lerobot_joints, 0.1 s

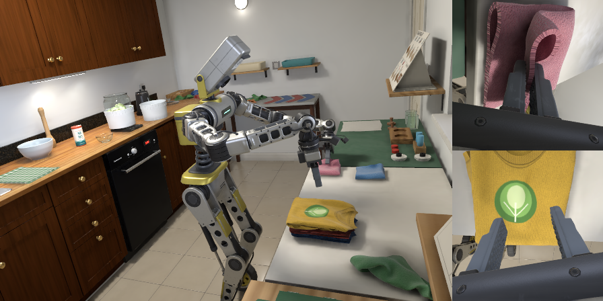R joints 82 51 -73 77 81 -92 10, 547 -333 1002, 13 3 -99, 24 -97 0, 50. L joints 48 38 -44 54 99 -82 -2, 523 241 838, -1 -69 -72, -2 -72 69, 7. Torso joints 432. Base. Camera 702 -1428 1501, -38 87 -31, 93 35 -14
{"right_j1.pos": 82.1, "right_j2.pos": 50.6, "right_j3.pos": -72.7, "right_j4.pos": 76.5, "right_j5.pos": 81.0, "right_j6.pos": -91.8, "right_j7.pos": 10.3, "right_grip.pos": 45, "left_j1.pos": 47.6, "left_j2.pos": 37.8, "left_j3.pos": -43.9, "left_j4.pos": 54.4, "left_j5.pos": 98.8, "left_j6.pos": -82.5, "left_j7.pos": -1.7, "left_grip.pos": 6, "t1.pos": 431.6, "forward.pos": 0.0, "left.pos": 0.0, "turn_left.pos": 0.0}

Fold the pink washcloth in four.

{"right_j1.pos": 82.1, "right_j2.pos": 50.6, "right_j3.pos": -72.7, "right_j4.pos": 76.5, "right_j5.pos": 81.0, "right_j6.pos": -91.8, "right_j7.pos": 10.4, "right_grip.pos": 45, "left_j1.pos": 47.8, "left_j2.pos": 37.8, "left_j3.pos": -44.0, "left_j4.pos": 55.2, "left_j5.pos": 98.7, "left_j6.pos": -82.7, "left_j7.pos": -1.0, "left_grip.pos": 20, "t1.pos": 431.6, "forward.pos": 0.2, "left.pos": 0.0, "turn_left.pos": 0.0}
